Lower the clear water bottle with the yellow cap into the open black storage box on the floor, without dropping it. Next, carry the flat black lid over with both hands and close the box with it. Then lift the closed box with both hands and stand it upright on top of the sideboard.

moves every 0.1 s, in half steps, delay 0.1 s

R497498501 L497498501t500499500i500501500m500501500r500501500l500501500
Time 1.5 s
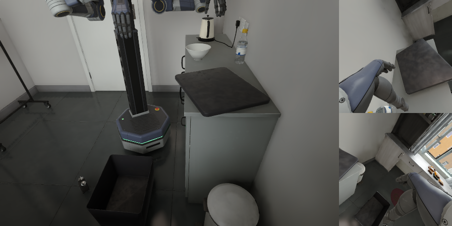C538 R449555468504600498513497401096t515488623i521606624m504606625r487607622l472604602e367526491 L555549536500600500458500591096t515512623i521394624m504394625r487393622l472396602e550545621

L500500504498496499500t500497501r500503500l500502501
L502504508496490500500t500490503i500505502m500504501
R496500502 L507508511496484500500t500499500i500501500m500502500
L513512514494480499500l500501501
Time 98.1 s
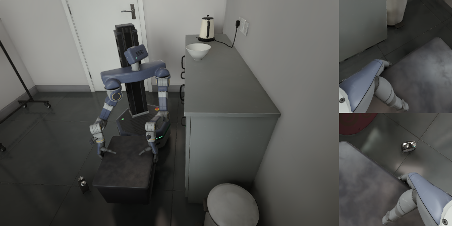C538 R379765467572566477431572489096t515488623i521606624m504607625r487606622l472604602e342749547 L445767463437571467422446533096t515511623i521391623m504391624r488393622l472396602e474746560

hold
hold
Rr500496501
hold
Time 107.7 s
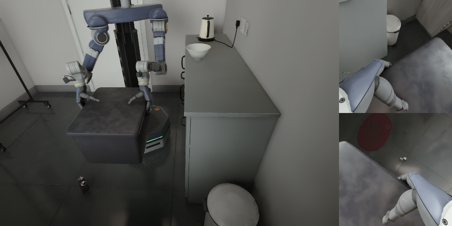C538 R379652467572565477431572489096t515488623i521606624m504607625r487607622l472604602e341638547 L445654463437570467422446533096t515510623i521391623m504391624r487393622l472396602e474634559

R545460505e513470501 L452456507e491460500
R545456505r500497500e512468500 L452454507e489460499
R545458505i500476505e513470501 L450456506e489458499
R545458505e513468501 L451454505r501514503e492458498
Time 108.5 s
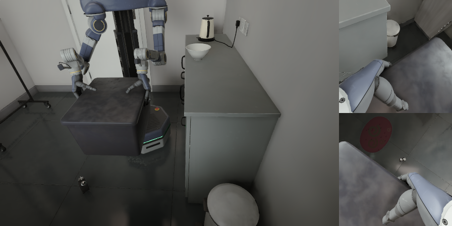C538 R379635467572565477431572489096t515488623i521607624m504608625r487607621l472604602e341620547 L445636463437570467422446532096t515510623i521391623m504391624r487393622l472396602e475616559

R545456505e514468499 L452454507m501535500e489458499
R546458503e514468499 L453454506e489458499
R547458506r500497501e513468501 L453454506e492458498
R547460506e513468501 L452456507e492458498
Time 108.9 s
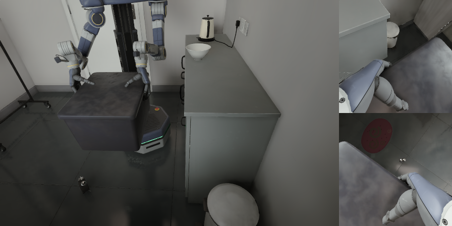C538 R379626467572565477431572489096t515488623i521606624m504608625r488607621l472604602e341611547 L445627463437570467422446532096t515510623i521391623m504391624r487393622l472396602e475608559

R545456505e512468500 L452452507e490458497
R545456505e513468498 L450454506e489458499
R545460505e513468501 L451456505e489458499
R547458506e513468501 L452454507e489458499
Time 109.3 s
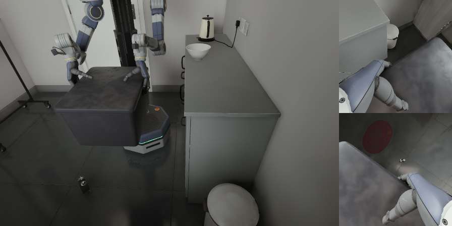C538 R379617467572565477431572489096t515488623i521606624m504608625r488607621l472604602e341602547 L445618463437570467422446532096t515510623i521391623m504391624r487393622l472396602e474599559

R547458506e513468501 L452454507i501517504r501513503e491458500
R545456505e514468499 L452454507e492458498
R545460505e513470501 L452456507e492458498
R547460506e513468501 L453454506e489458499
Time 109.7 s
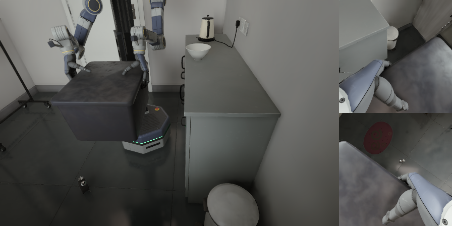C538 R379608467572565477431572489096t515488623i521606624m504608625r488607621l472604602e341593547 L445609463437570467422446532096t515510623i521391623m504391624r488393622l472396602e475590559

R547458506e513468501 L453454506e489458499
R545458505e514468499 L452454507e491458500
R545458505e513468498 L452454507e492458498
R547460506e512468500 L452456507e492458498
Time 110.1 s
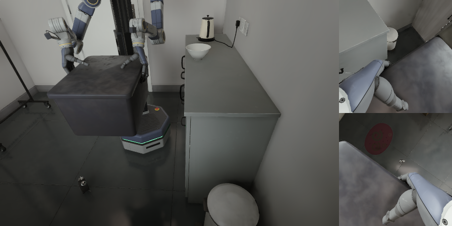C538 R379599467572565477431572489096t515488623i521606624m504608625r488607621l472604602e341584547 L445600463437570467422446533096t515510623i521391623m504391624r488393622l472396602e474581559

R547460506e513468501 L453456506r501514503e491458500
R545458505e514468499 L452454507e489458499
R545456505r499497502e513468498 L452452507e489458499
R547458506e513468498 L452454507e491458500
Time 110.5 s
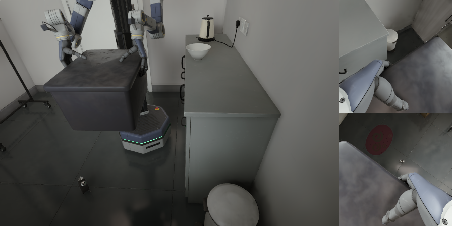C538 R379590467572565477431572489096t515488623i521606624m504608625r488607622l472604602e341575547 L445592463437570467422446532096t515510623i521391623m504391624r488393622l472396602e474572559

R547460506m500468501e513468501 L452456507e491458500
R547464506e514470503 L452460507r500514503e491460500
R547470506r500496501e518472505 L452466507e492462502
R545478505r500496500e516482504 L452474507e490472501
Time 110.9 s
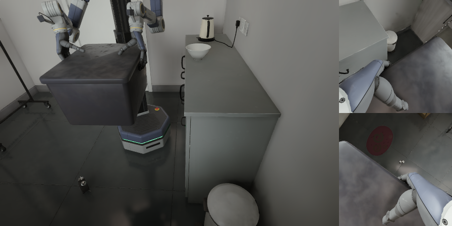C538 R379582467572566477431572489096t515488623i521607624m504608625r487607622l472604602e341567547 L445584463437570467422446533096t515510623i521391623m504391624r488393622l472396602e475563560

R545486505e513494501 L452482507e491484500
R547492506e513502498 L452488507e492492498
hold
hold
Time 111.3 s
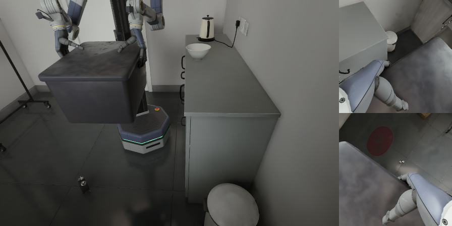C538 R379581466572565477431572489096t515488623i521606624m504608625r487607621l472604602e341565548 L445582463437570467422446532096t515510623i521391623m504391624r487393622l472396602e475561560

hold
hold
hold
hold
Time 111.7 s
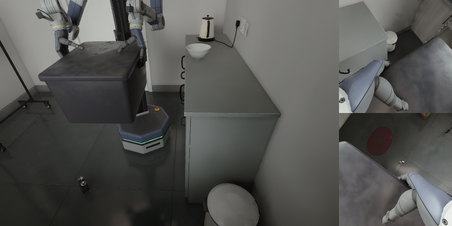C538 R379581467572565477431572489096t515488623i521606624m504608625r487607621l472604602e341565548 L445582463437570467422446532096t515510623i521391623m504391624r487393622l472396602e475561560

hold
Rr501497501
Ri500477505
Rm501468501
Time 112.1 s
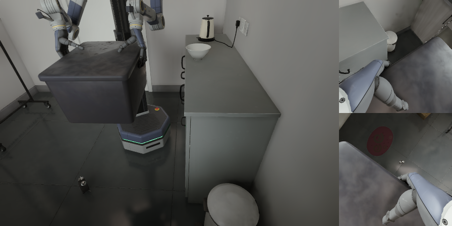C538 R379581466572565477431572489096t515488623i521607624m504608625r488607621l472604602e341565548 L445582463437570467422446532096t515510623i521391623m504391624r487393622l472396602e475561560

hold
Rr500496501
hold
hold
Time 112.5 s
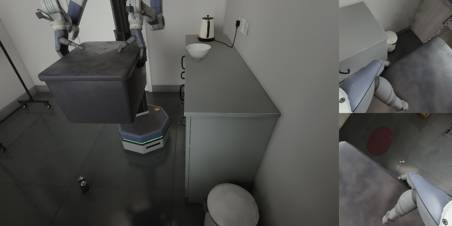C538 R379580466572565477431572489096t515488623i521607624m504608625r488607621l472604602e341565548 L445582463437570467422446532096t515510623i521391623m504391624r487393622l472396602e475561560

hold
Rm500468501
hold
hold
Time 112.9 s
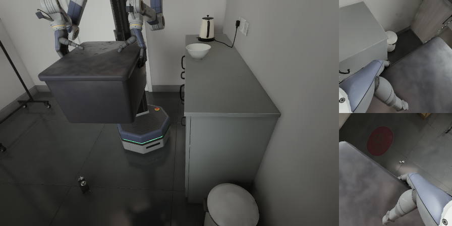C538 R379580466572565477431572489096t515488623i521607624m504608625r488607621l472604602e341565548 L445582463437570467422446532096t515510623i521391623m504391624r487393622l472396602e475561560

hold
hold
hold
Lr501515503
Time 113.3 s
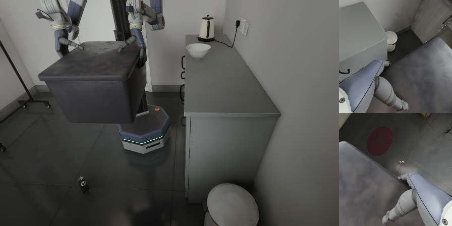C538 R379580466572565477431572489096t515488623i521607624m504608625r488607621l472604602e341565548 L445582463437570467422446532096t515510623i521391623m504391624r487393622l472396602e475561560

Rr499496502 Lt499498500
hold
hold
Rr500496501 Lm500535500
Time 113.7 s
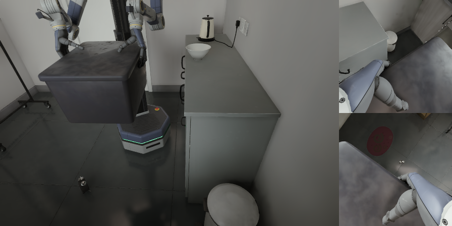C538 R379580467572565477431572489096t515488623i521607624m504608625r487607622l472604602e341565548 L445582463437570467422446532096t516510622i521391623m504391624r488393622l472396602e475561560

hold
Lt498498500
hold
hold
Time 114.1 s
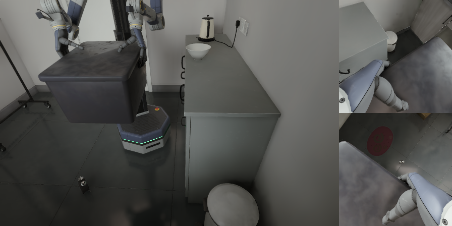C538 R379580467572566477431572489096t515488623i521606624m504607625r487607622l472604602e341565548 L445582463437571467422446533096t516510622i521391623m504391624r488393622l472396602e475561560

hold
hold
hold
Rr500496500 Li500517505
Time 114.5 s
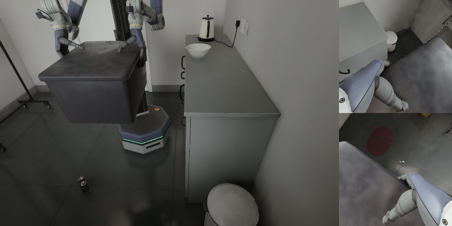C538 R379580467572566477431572489096t515488623i521606624m504607625r487607622l472604602e341565548 L445582463437571467422446533096t516510622i521391623m504391624r488393622l472396602e475561560

hold
hold
Lm501535500
hold
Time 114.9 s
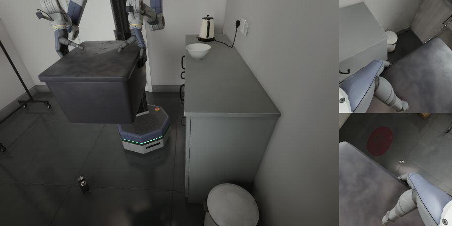C538 R379580467572566477431572489096t515488623i521607624m504608625r487607621l472604602e341565548 L445582463437571467422446532096t516510622i521391623m503391624r487393622l472396602e475561560

R546492501 L452488500
R546486492 L452480491
R545478482r501497502 L450472483i501518505
R544472475 L449468476t497498501
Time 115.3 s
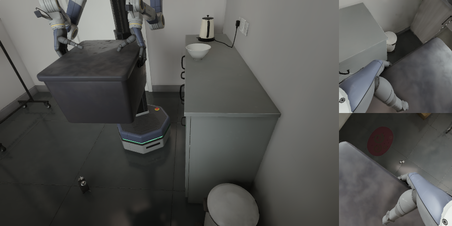C538 R379578464572565477431572489096t515488623i521607624m504608625r487607621l472604602e340563544 L445580460437571467422446533096t516510622i521391623m504391624r487393622l472396602e474559557

R545464466 L451460468
R548458460 L453454462
R557452456r500496501 L464446459t497497500
R570448457 L478442458
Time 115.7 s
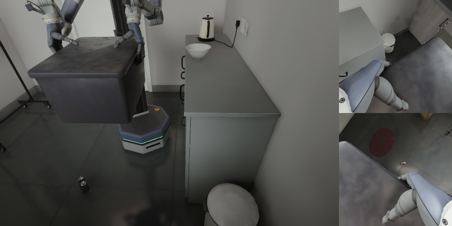C538 R380570454572565478431572489096t515488623i521607624m504608625r488607622l472604602e337555532 L446572450437570468423446533096t515510623i521391623m504391624r487393622l472396602e473550548

R594454468496490482500e518470436 L501446470
R615462487e526480446 L521458491m501535500
R629474508495490484500 L534472513498506512500
R631484524495490484500 L536482525
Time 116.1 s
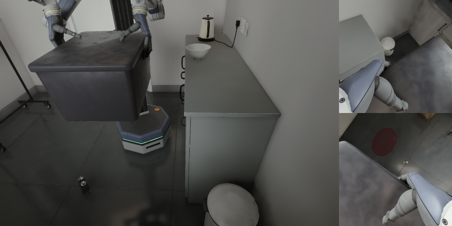C538 R393562449573565478432572488096t515488623i521607624m504608625r488607622l472604602e340549521 L459564446437571467422446532096t515510622i521391623m504391624r488393622l472396602e479545545

R629492532 L534490533496508511500
R627496535496490482500r500496500e545512477 L532494537496508511500
R626496532496488482500e543508476 L533496535498508512500
R626494532e549508475 L533496530
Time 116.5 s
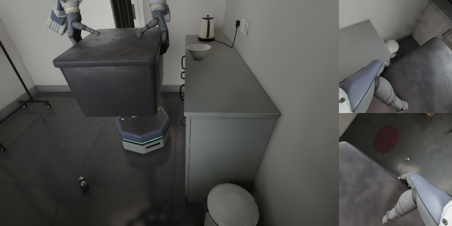C538 R412562454573565479432572487096t515488623i521607624m504608625r488607621l472604602e347550515 L478563452438570465422446531096t515510622i521391623m504391624r488393622l472396602e486550550

R627494535e553508475 L532496532499508511500
R628496538496490482500e555508476 L533496535
R626496541e556506479 L532498537
R627494544r500496502e558504478 L532500537498510512500
